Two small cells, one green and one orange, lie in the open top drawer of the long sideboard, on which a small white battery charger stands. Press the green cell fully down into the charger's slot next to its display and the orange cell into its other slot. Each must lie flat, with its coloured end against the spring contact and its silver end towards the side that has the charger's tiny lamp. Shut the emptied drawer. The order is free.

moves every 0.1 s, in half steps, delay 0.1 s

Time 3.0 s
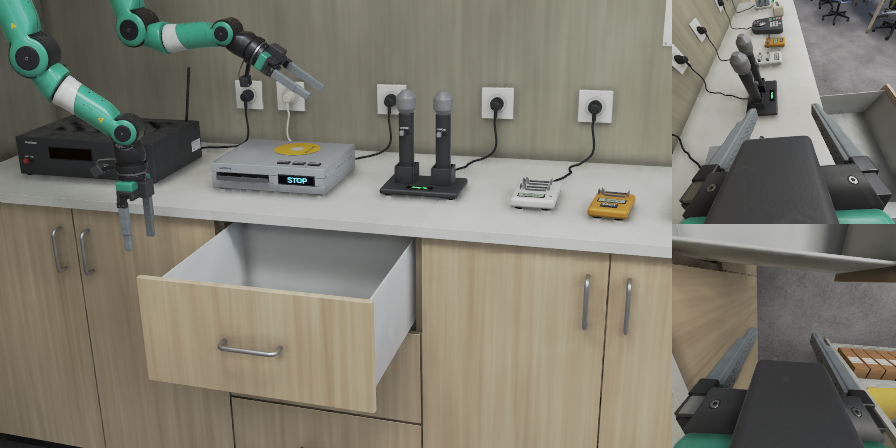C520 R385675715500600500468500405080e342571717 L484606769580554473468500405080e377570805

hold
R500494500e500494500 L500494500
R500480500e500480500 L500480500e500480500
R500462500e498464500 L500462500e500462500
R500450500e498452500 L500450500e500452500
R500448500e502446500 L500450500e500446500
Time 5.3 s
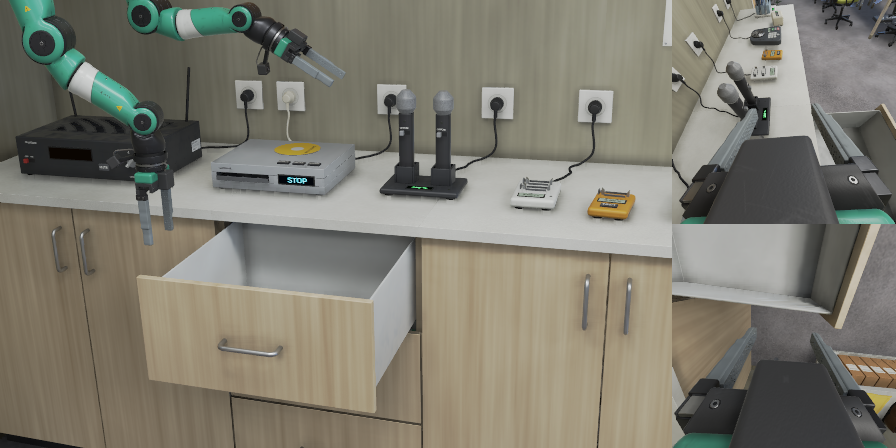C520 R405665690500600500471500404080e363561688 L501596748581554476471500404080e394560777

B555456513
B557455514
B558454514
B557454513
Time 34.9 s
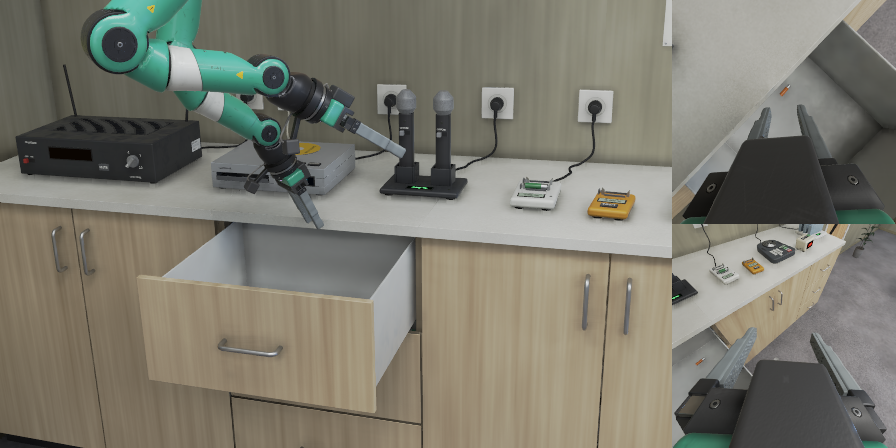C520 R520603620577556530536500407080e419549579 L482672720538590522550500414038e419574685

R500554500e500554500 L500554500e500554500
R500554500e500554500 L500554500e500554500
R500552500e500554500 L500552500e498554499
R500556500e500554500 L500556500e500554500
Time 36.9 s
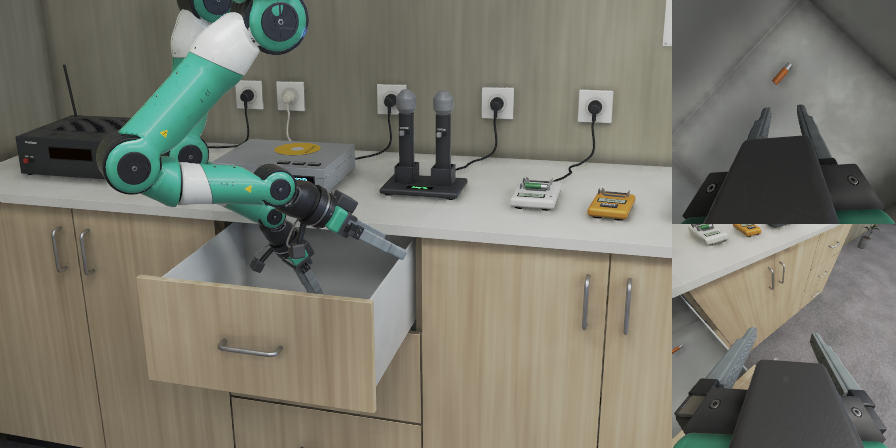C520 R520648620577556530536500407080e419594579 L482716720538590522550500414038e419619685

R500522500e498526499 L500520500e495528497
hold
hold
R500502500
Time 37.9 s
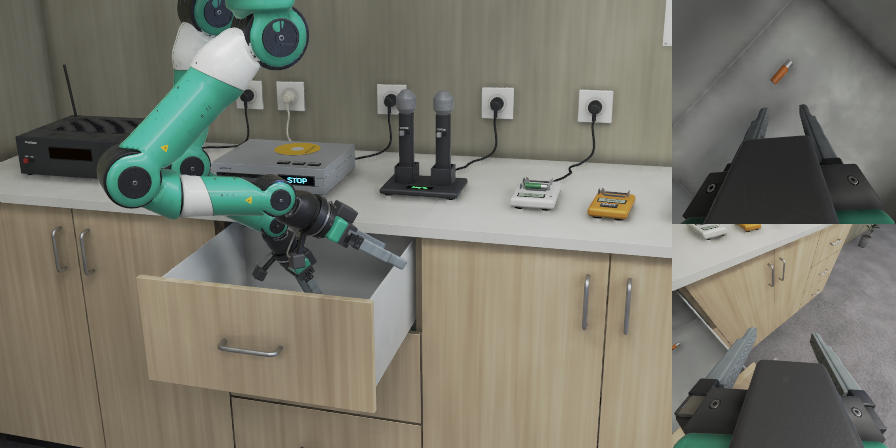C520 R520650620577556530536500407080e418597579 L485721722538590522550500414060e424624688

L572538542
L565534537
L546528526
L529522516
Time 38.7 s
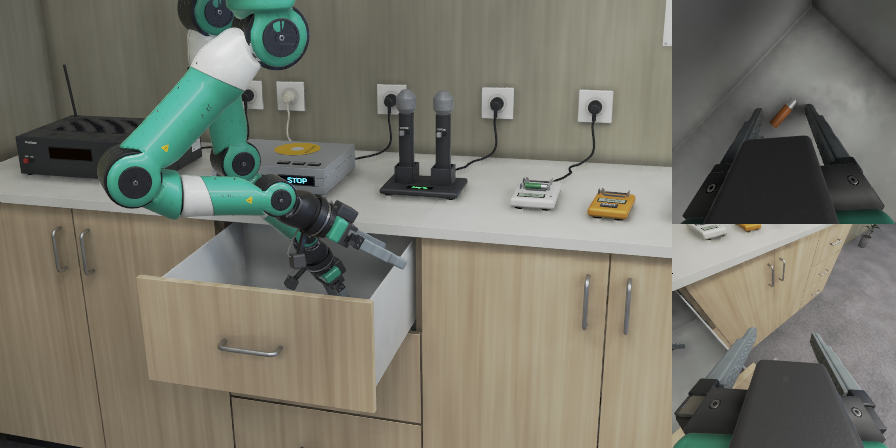C520 R520650620577556530536500407080e419597579 L499730730538590522550500414062e443625699

L500500500500500500460
L500500500500500500460
L500500500500500500460
L500500500500500500460
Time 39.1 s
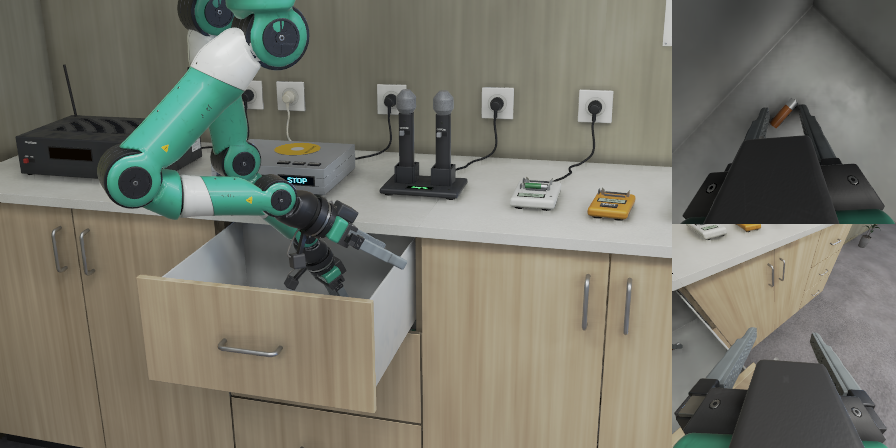C520 R520650620577556530536500407080e419597579 L499730730538590522550500414029e443625699

L500500500500500500471
hold
hold
L498500499
L492492494
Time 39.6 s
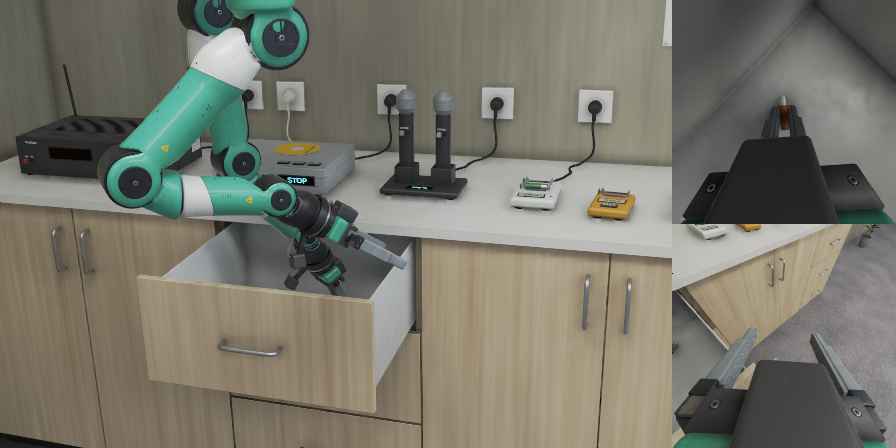C520 R520650620577556530536500407080e419597579 L499730730538590522550500414013e443625699

L481482488
L459470475
L435464463
L419456454
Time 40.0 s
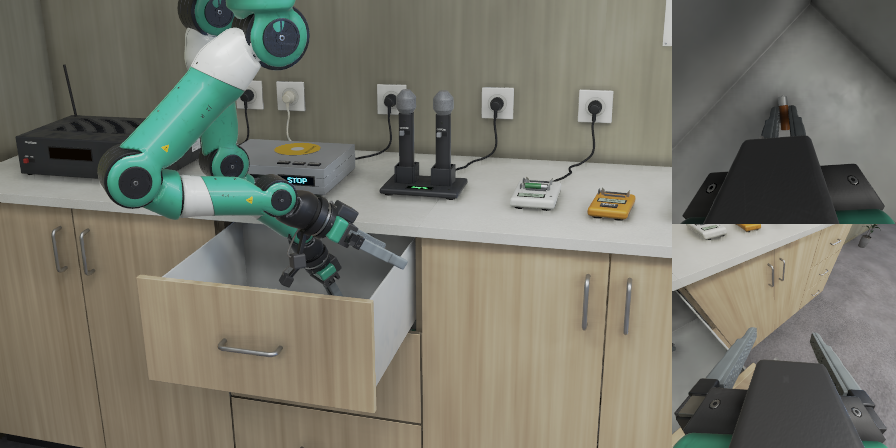C520 R520650620577556530536500407080e419597579 L493726727537590522550500414013e433625693

L414452451
L437462464
hold
L490494494
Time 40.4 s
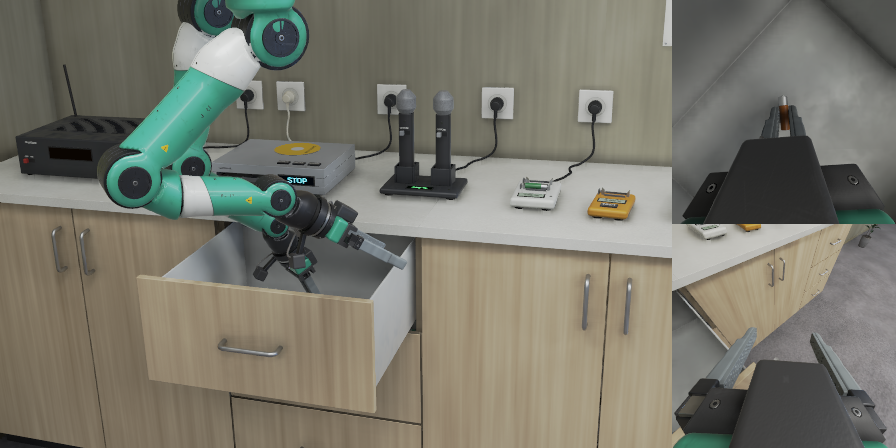C520 R520650620577556530536500407080e419597579 L482719720538590522550500414013e419623685

hold
L498500500
hold
hold
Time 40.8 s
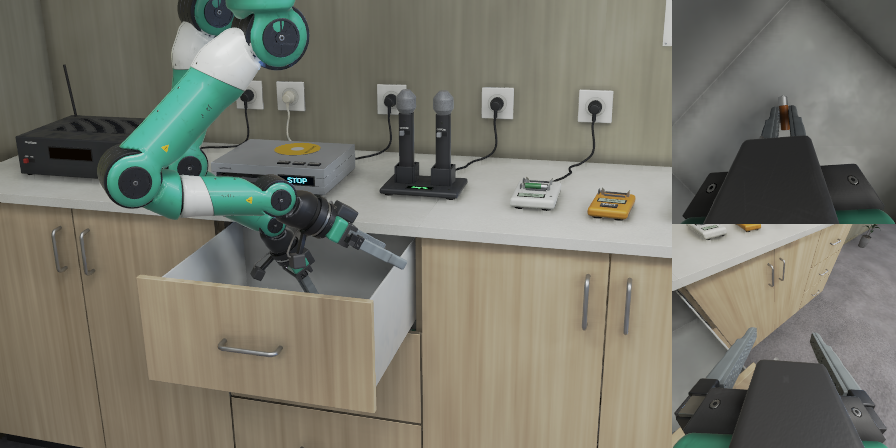C520 R520650620577556530536500407080e419597579 L482719720538590522550500414013e418623685

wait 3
R500496500 L500496500
R500486500e500488500 L500488500e500488500
R500476500e500476500 L500476500e502476500
R500464500e500462502 L500464500e502462501
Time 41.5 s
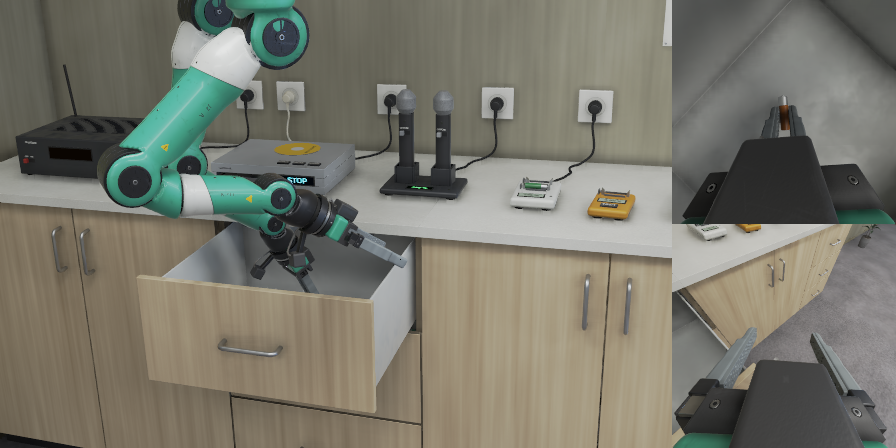C520 R520648620577556530536500407080e418596579 L482717720538590522550500414013e418621685

R500456500e500454502 L502454500e502454501
R500446500e500448500 L500446500e498448499
R500436500e498444499 L500436500e495446497
R500436500e498444499 L500436500e495444495
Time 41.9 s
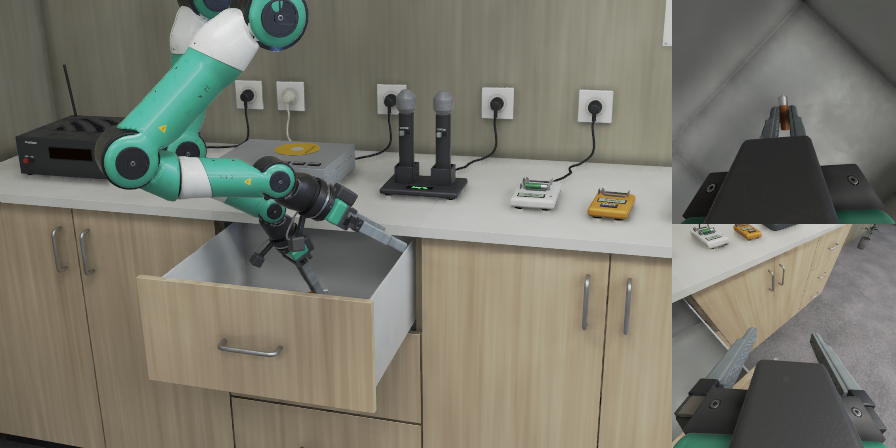C520 R520640620577556530536500407080e418587579 L482709720538590522550500414013e418613685

R500440500e498444500 L500440500e498446499
R500446500e500446500 L500446500e500446500
R500446500e500446500 L500446500e500446500
R500446500e500446500 L500446500e500446500
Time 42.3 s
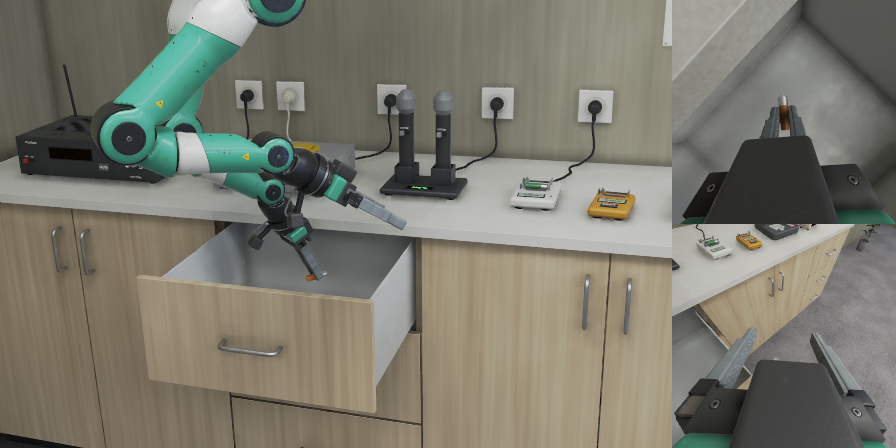C520 R520630620577556530536500407080e418578579 L482699720538590522550500414013e418604684

R500448500e500446500 L500448500e500446500
R500446500e500446500 L500446500e500446500
R500448500e500446500 L500448500e502446500
R500446500e500446500 L500444500e500446500
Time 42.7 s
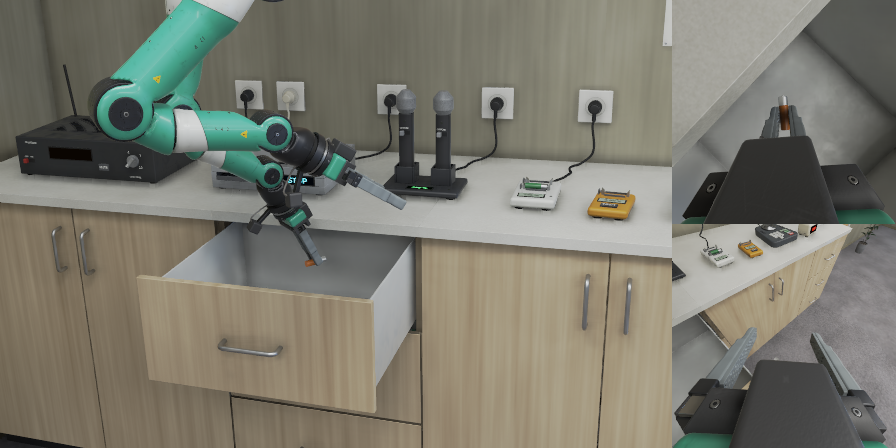C520 R520621620577556530536500407080e418569579 L482690720538590522550500414013e418595684

R500448500e500446500 L500446500e500446500
R500444500e500446500 L500444500e500446500
R500446500e500446500 L500448500e502446500
R500446500e500446500 L500446500e500446500
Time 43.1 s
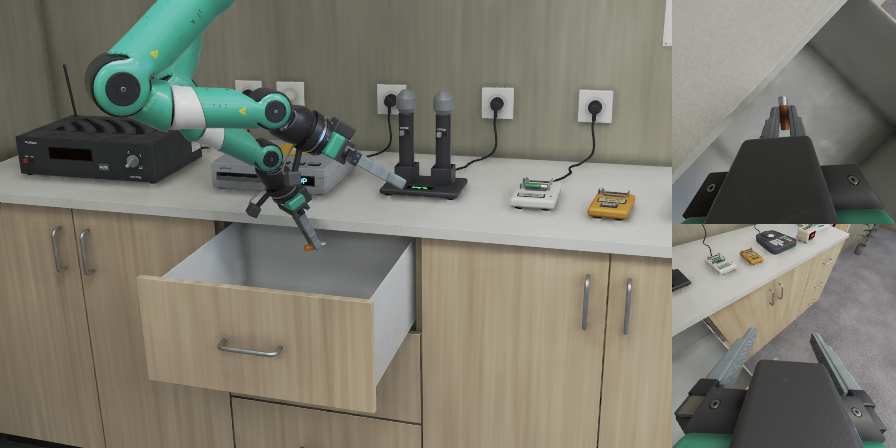C520 R520612620577556530536500407080e418560579 L482681720538590522550500414013e417586684

R500446500e500446500 L500446500e500446500
R500448500e500446500 L500446500e500446500
R500448500e500446500 L500448500e502446500
R500446500e500446500 L500446500e500446500
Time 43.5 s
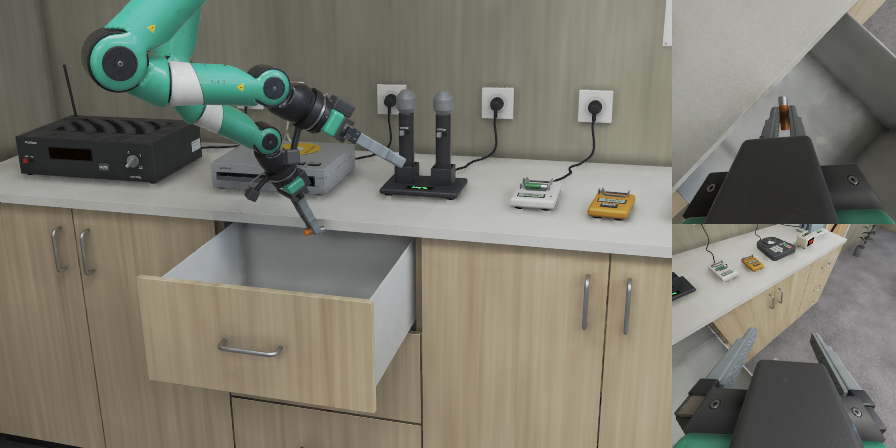C520 R520603620577556530536500407080e418551579 L482672720538590522550500414013e418577684

R500446500e500446500 L500446500e500446500
R500446500e500446500 L500446500e500446500
R500446500e500446500 L500446500e500446500
R500446500e500446500 L500446500e500446500
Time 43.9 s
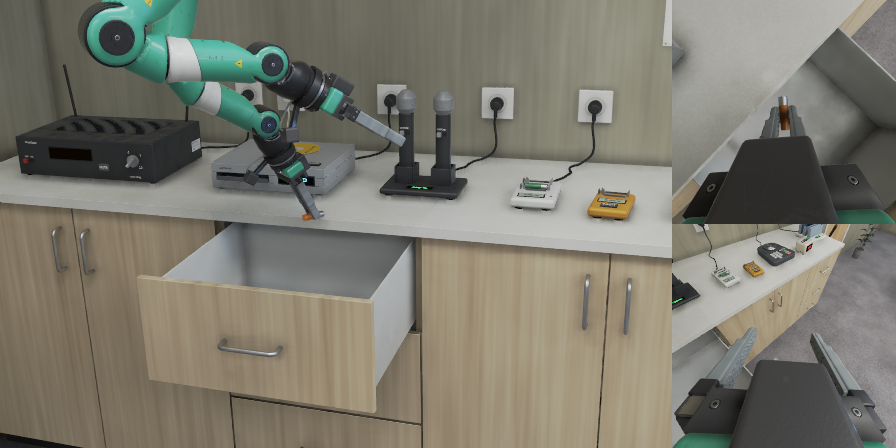C520 R520594620577556530536500407080e418542579 L482663720538590522550500414013e418568684

R500446500e500446500 L500446500e500446500
R500450500e500448500 L500450500e502446501
R500456500e502448501 L500456500e507448502
R500464500e502456501 L500464500e507454504
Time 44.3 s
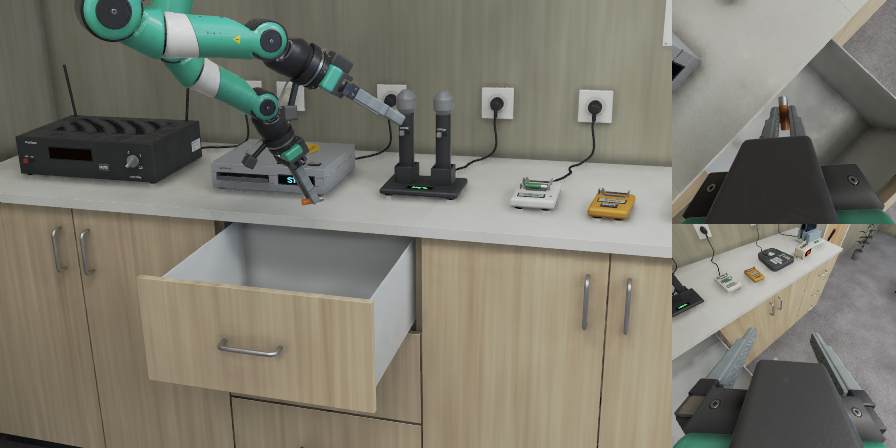C520 R520585620577556530536500407080e418533579 L482654720538590522550500414013e418559685

R500476500e502468501 L500474500e507468502
R500486500
hold
hold
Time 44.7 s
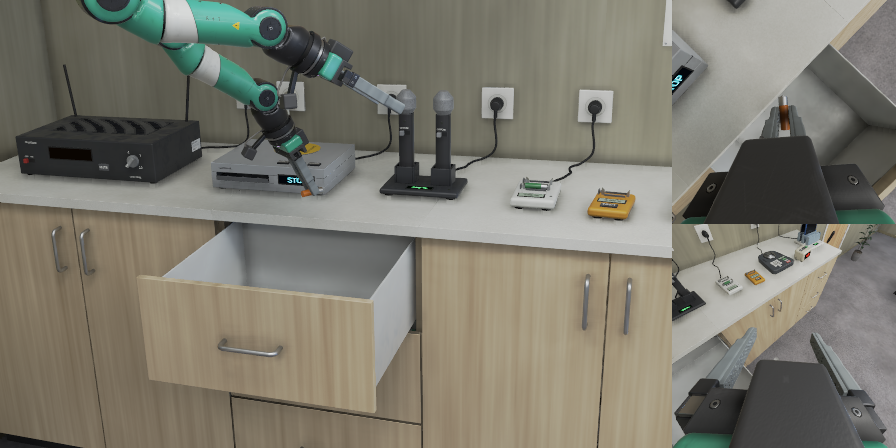C520 R520583620577556530536500407080e419529579 L482651720538590522550500414013e419555685

hold
B501500499
B505501491
B513503478
B523504461
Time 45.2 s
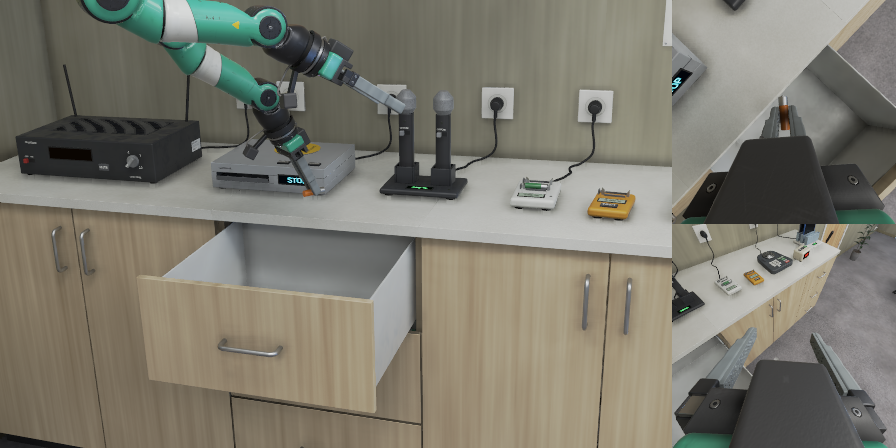C520 R521582619578557528534500406080e418529581 L485651720538590521548500412013e421555687

B531505447
B537506435
B541507429
B543507427
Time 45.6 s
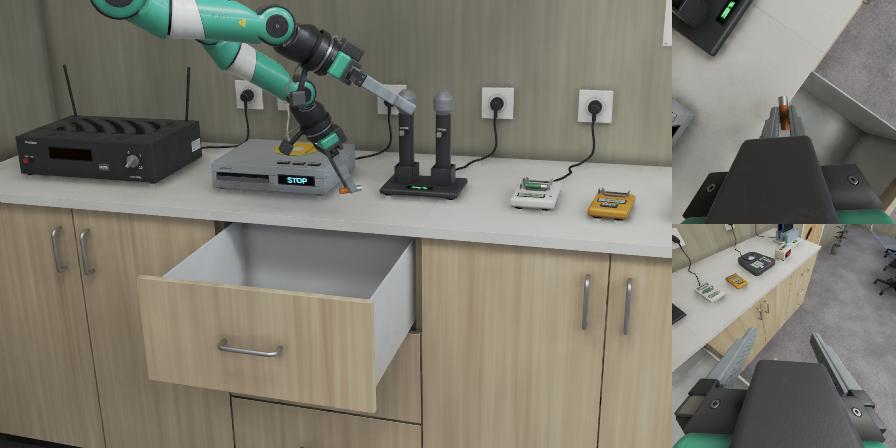C520 R528582616581556514517500401080e420529595 L510651721541590514532500405013e441555700

B542506429
B538505435
B531505445
B523504458
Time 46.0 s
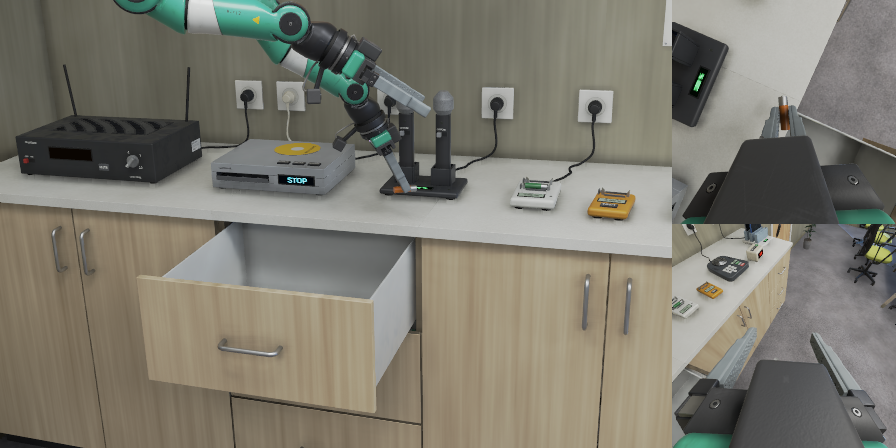C520 R535582610583556499498500400080e425529610 L538651717543590506514500401013e466555709

B514503474
B507502488
B506504488
B512509475
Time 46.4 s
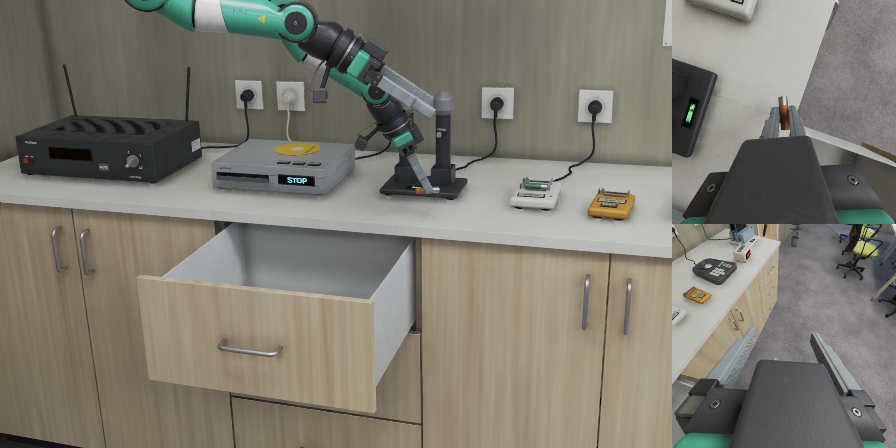C520 R536582608582557494493500400080e427529615 L545651715543590503508500400013e473555711

B521514458
B528519444
B533522433
B536524427
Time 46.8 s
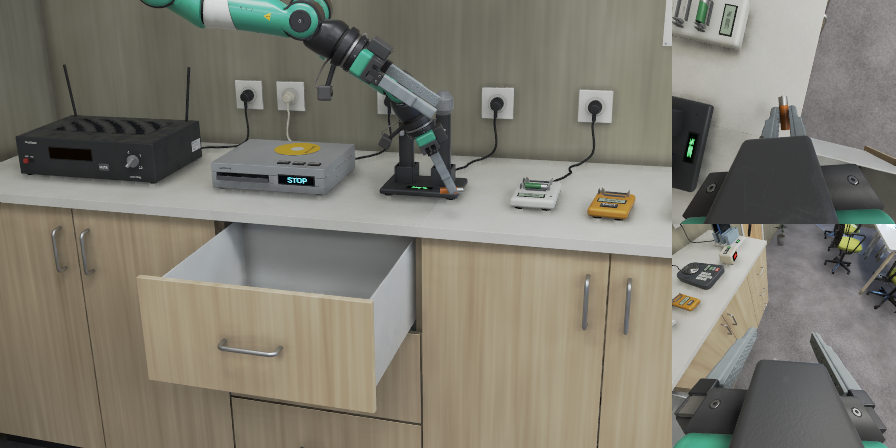C520 R538582608581556482478500402080e431529631 L563651713544590497493500400013e491555719

B537524426
B535523431
B531520439
B525516451
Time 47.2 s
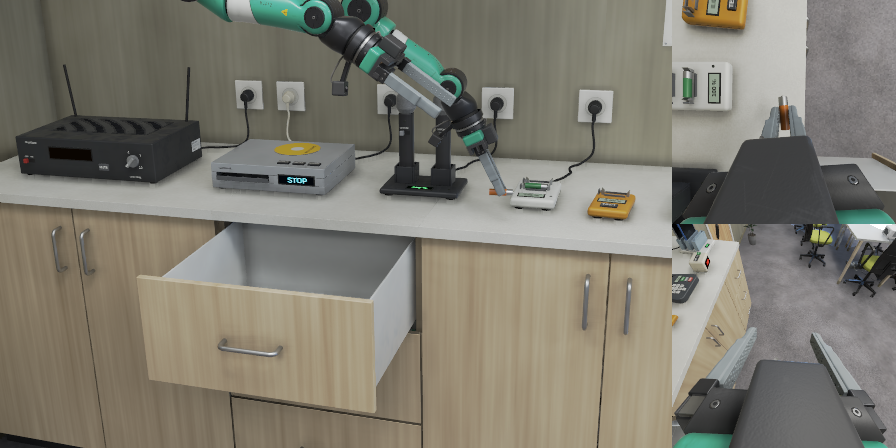C520 R542582607575556466459500409080e442529651 L587651705542590489473500404013e518555725

B517511465
B508506482
B501506495
B497514501
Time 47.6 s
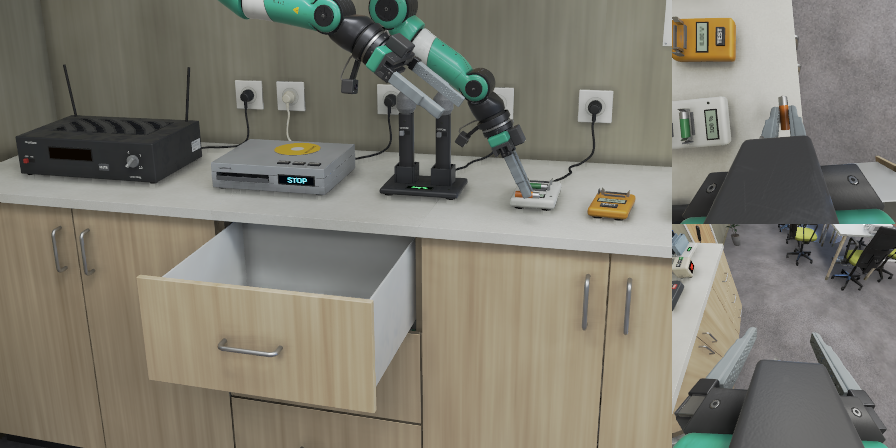C520 R543582607573556461453500412080e446529657 L595651701541590486467500406013e527555726

B495528502
B493542501
B492553500
B491560500
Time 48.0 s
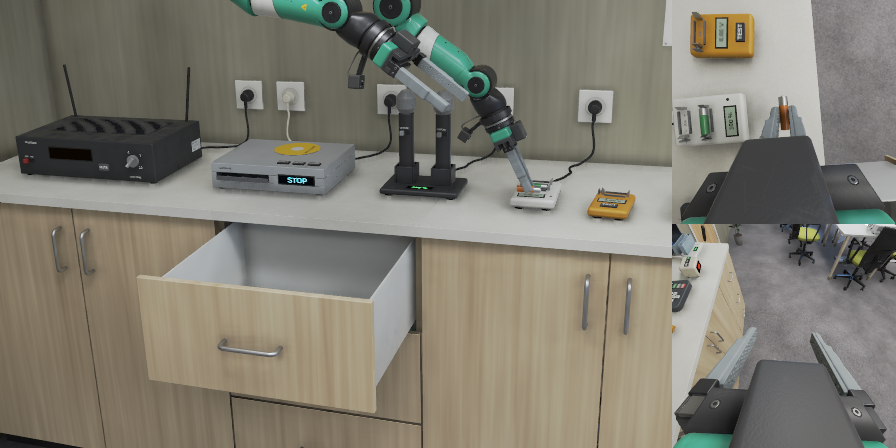C520 R548582622573556461453500412080e451529672 L599651716541590486467500405013e532555741

B491564501
B491564501
B491561501
B492555501
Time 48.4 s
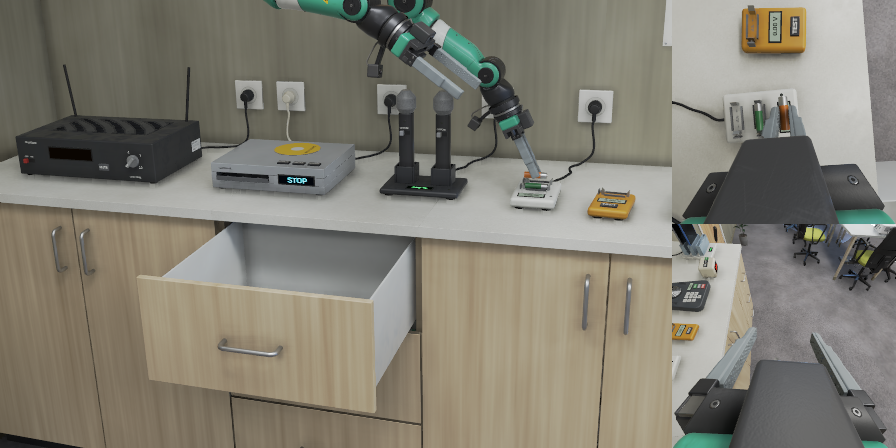C520 R558582647573556462454500411080e460529696 L608651741541590486468500405013e540555766

B493546501
B495534500
B497521500
hold
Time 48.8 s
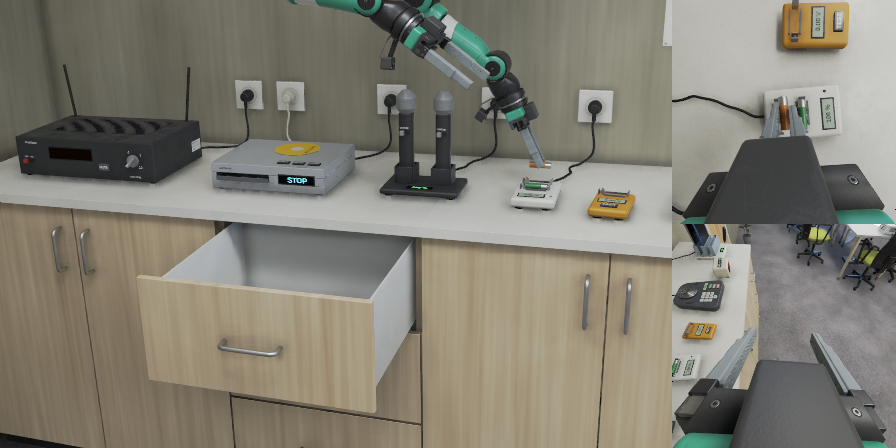C520 R563582662573556462454500411080e465529711 L614651756541590486468500405013e545555781

hold
hold
hold
hold
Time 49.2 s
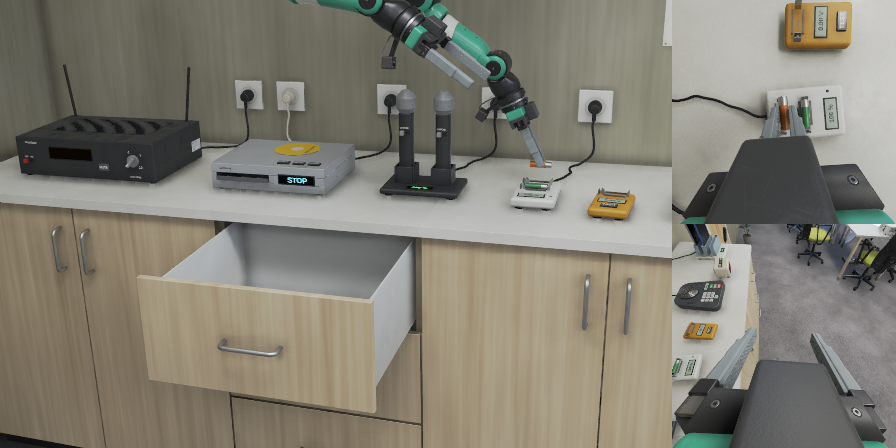C520 R563582662573556462454500411080e465529711 L613651756541590486468500405013e545555781

hold
L498510507
L497522513
L495534514
L497542511
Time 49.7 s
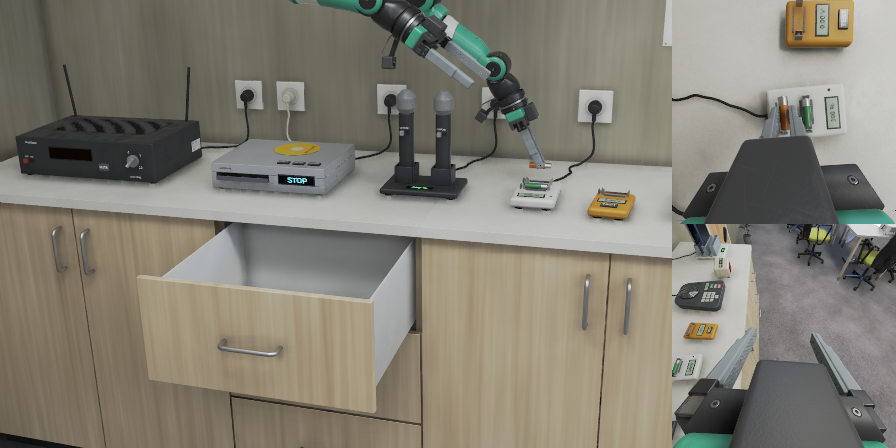C520 R563582662573556462454500411080e465529711 L613653757541590486468500405013e547555779

L497538505
L500530502
L500520500
L500516500
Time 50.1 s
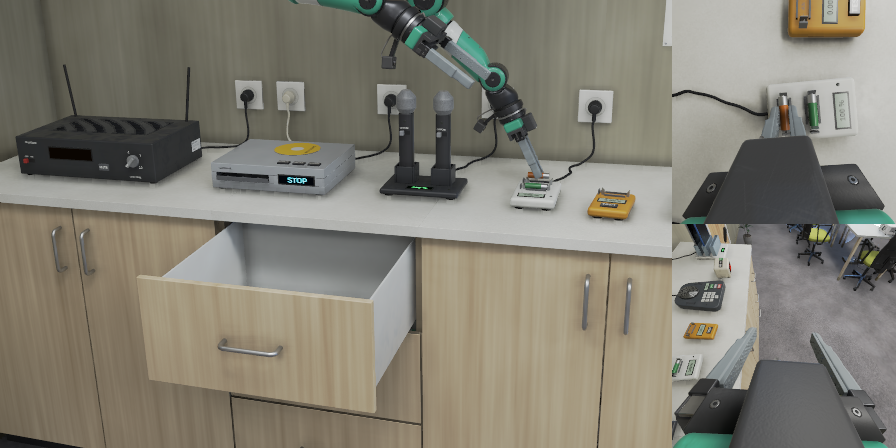C520 R563582662573556462454500411080e465529711 L613659758541590486468500405013e551556778

L498512500
L500508500500500500514
L500504500500500500510
hold
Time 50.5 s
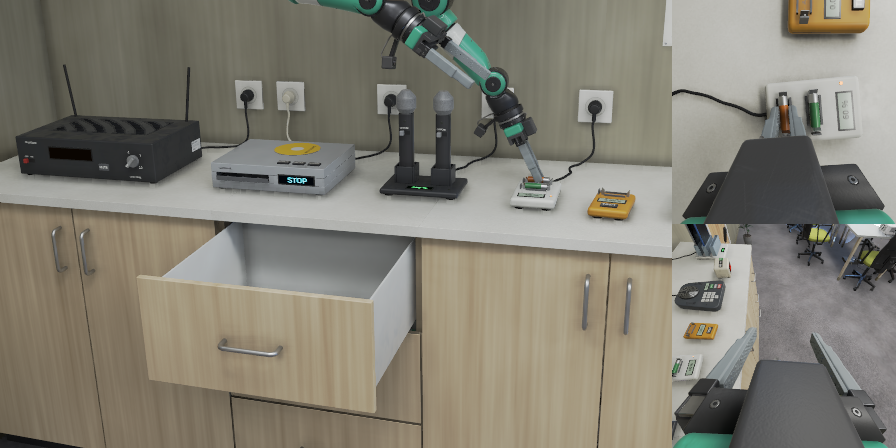C520 R563582662573556462454500411080e465529711 L613661758542590486468500405020e552556777

hold
hold
hold
L500500500
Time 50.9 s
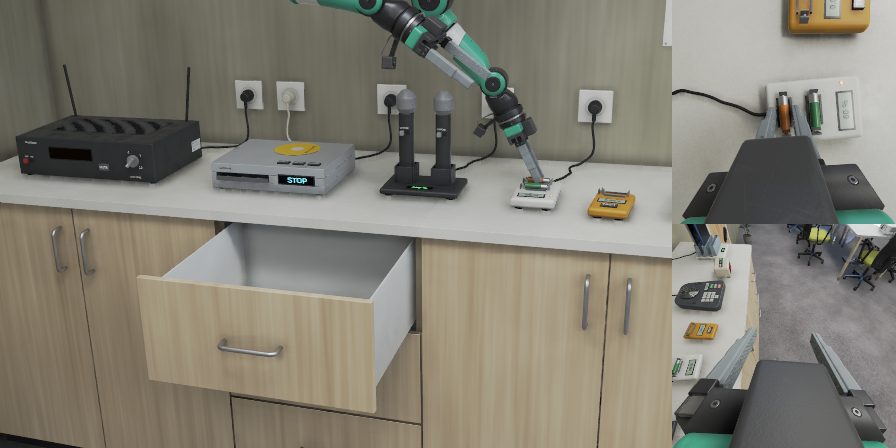C520 R563582662573556462454500411080e465529711 L613661758542590486468500405023e552556777

L500486500
L500472500
L500470500
L500480500
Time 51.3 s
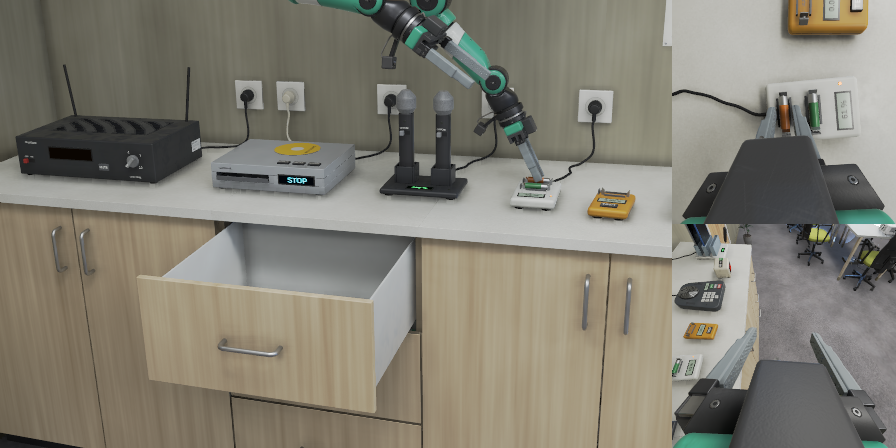C520 R563582662573556462454500411080e465529711 L613658758541590486468500405023e549556778

hold
hold
hold
L500500500500500500477
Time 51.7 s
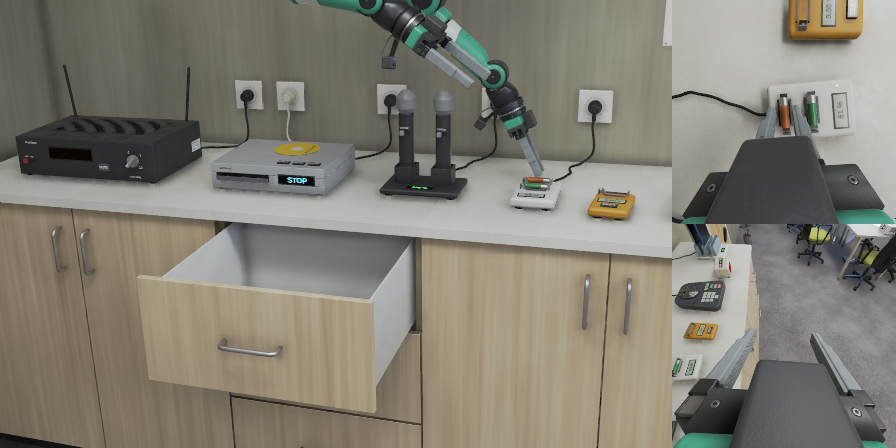C520 R563582662573556462454500411080e465529711 L613657758541590486468500405023e548555778

hold
hold
hold
hold
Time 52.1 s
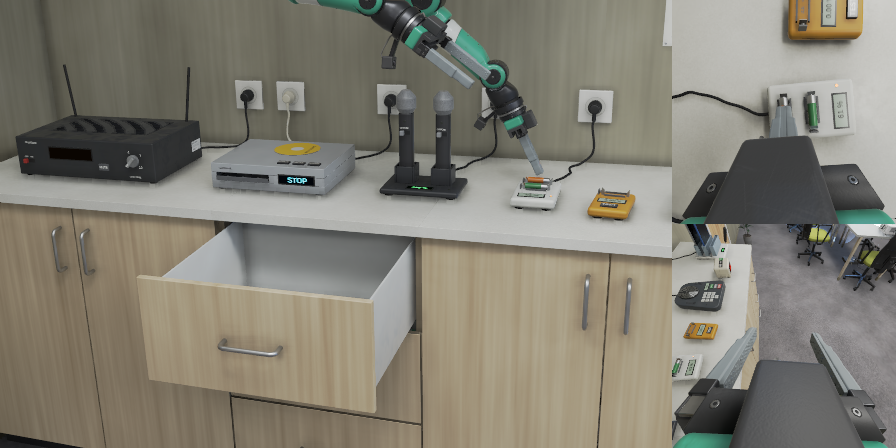C520 R563582662573556462454500411080e465529711 L613657758541590486468500405000e548555778

L500506500
L500512500
L500514500
L500512500
L500508500
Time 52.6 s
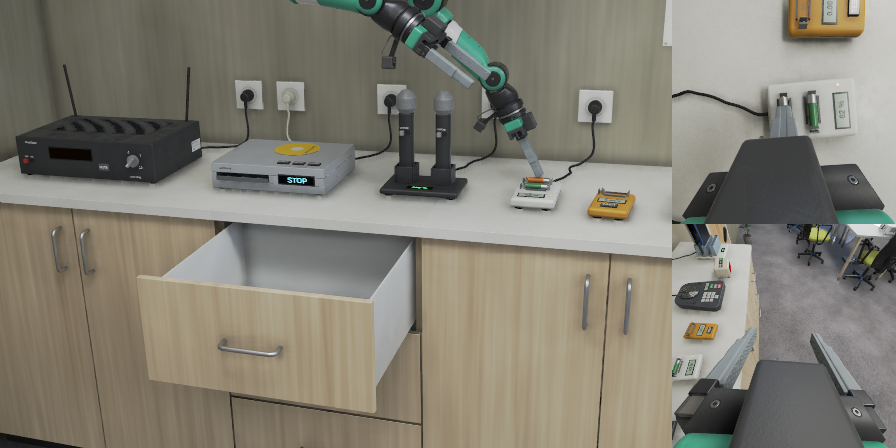C520 R563582662573556462454500411080e465529711 L613658758541590486468500405000e550556778

hold
L500492500
L500476500
L502458493
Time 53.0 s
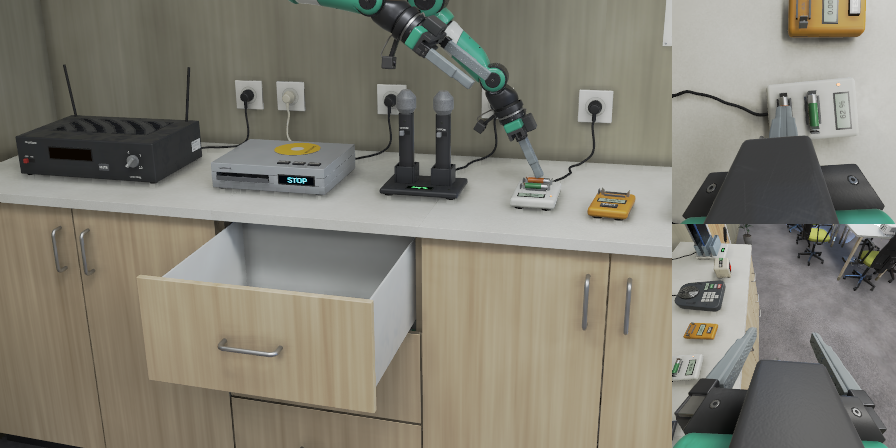C520 R563582662573556462454500411080e465529711 L613658758541590486468500405000e549556778

L503450489
L503462489
hold
hold
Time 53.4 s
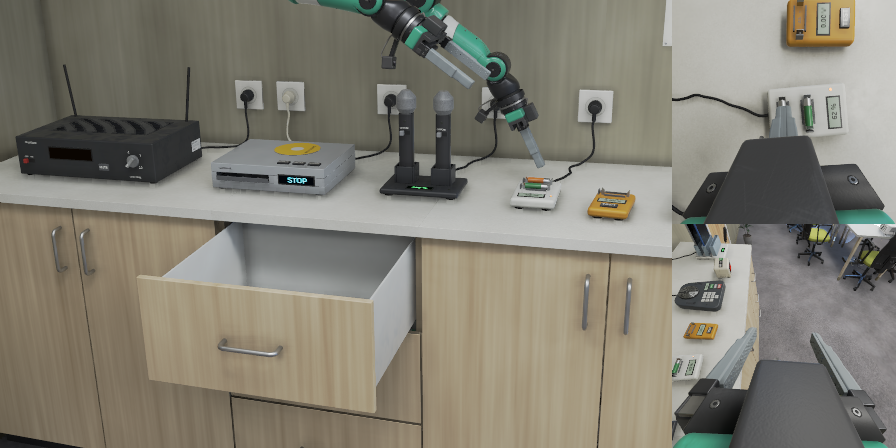C520 R563582662573556462454500411080e465529711 L613651757541590486468500405000e545554781

hold
hold
B501495500
B502484500
B505468500
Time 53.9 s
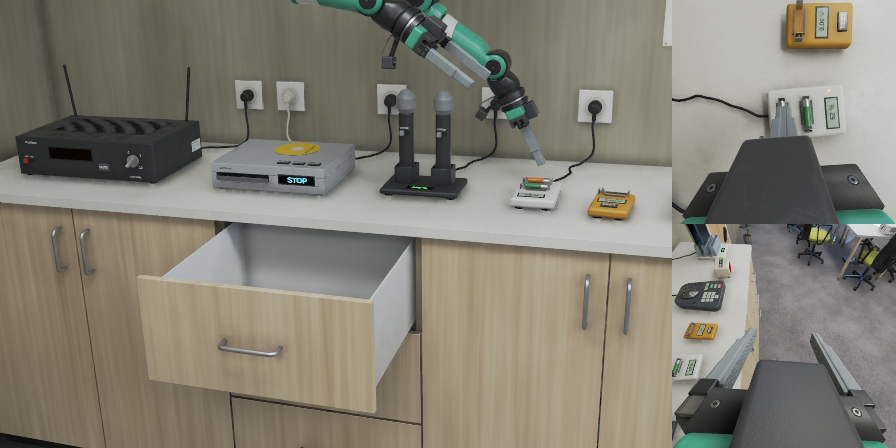C520 R563582661573556462454500411080e465529709 L613651756541590486468500405000e544554778

B507454500
B508446500
B508444500
L500500500 B508449500
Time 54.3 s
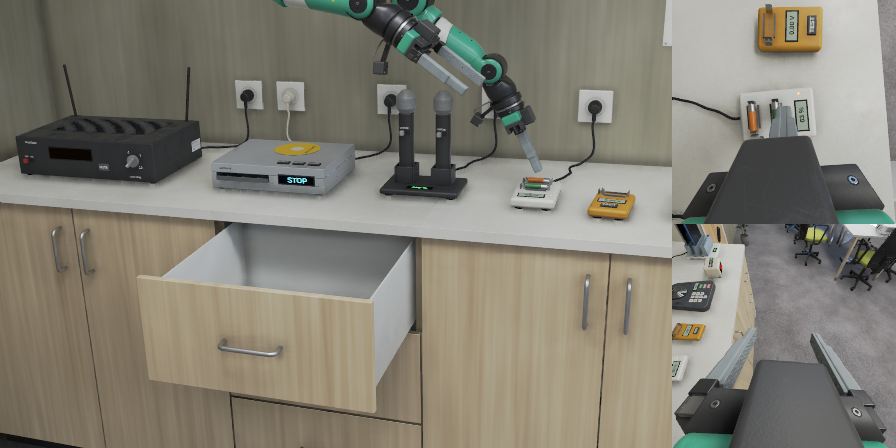C520 R556582643573556462454500411080e458529689 L607651737541590486468500405000e537554759

B507459500
B504475500
B500489502
B497491511
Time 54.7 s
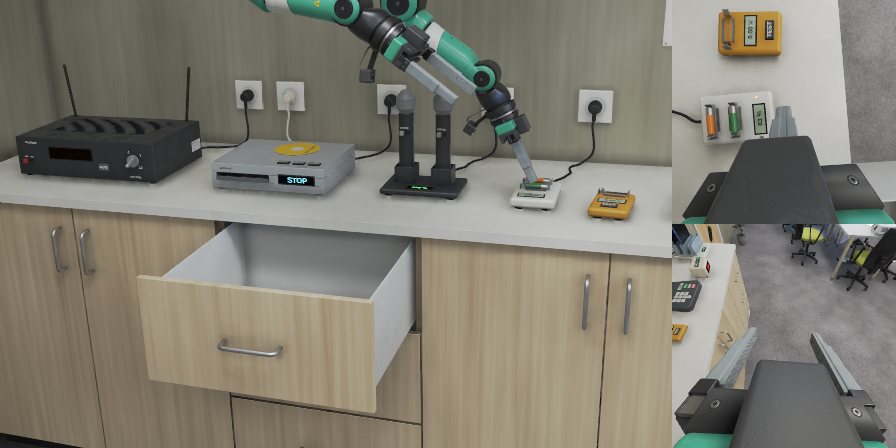C520 R551582628573556462454500411080e453529677 L602651722541590486468500405000e533554747

B493481527
B490465543
B488452556
B486443566
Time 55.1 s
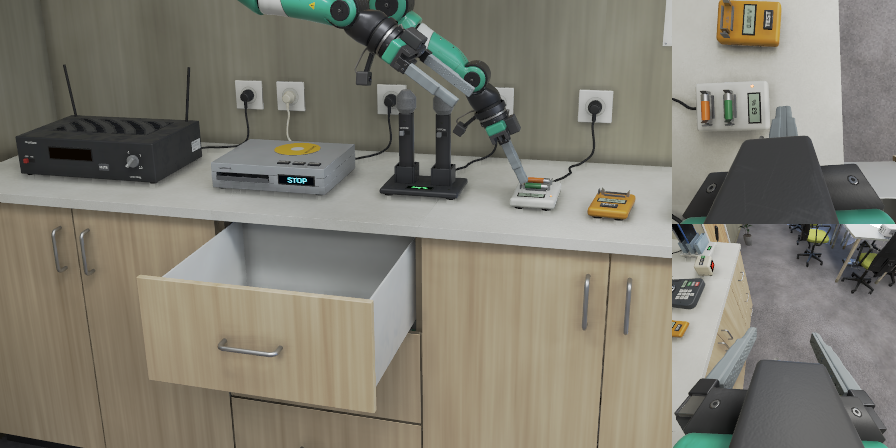C520 R550582623576556468461500408080e447529660 L592651722542590490476500403000e519554738

B485438573
B485437575
B486439573
B487444567
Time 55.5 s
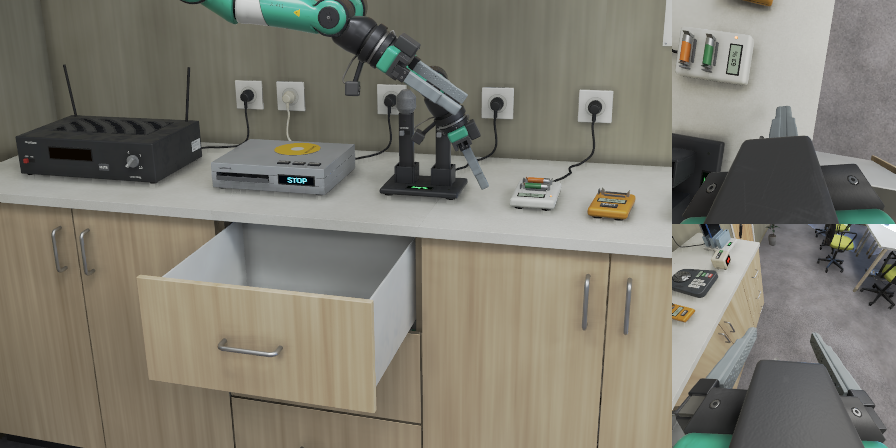C520 R548582608581556485481500402080e440529623 L569651714544590498497500400000e494554714

B488452557
B490462544
B493475530
B497489515
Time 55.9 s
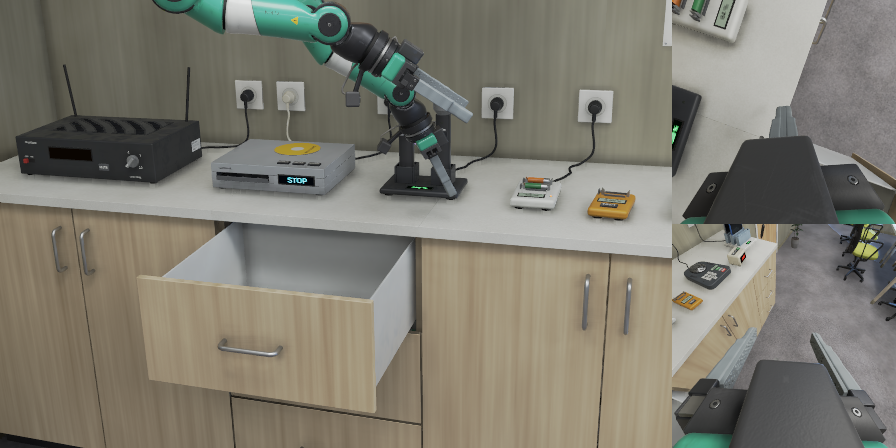C520 R549582597582556497497500400080e440529598 L553651704543590505512500401000e481554696

B495494510
B488489519
B478477536
B470466551
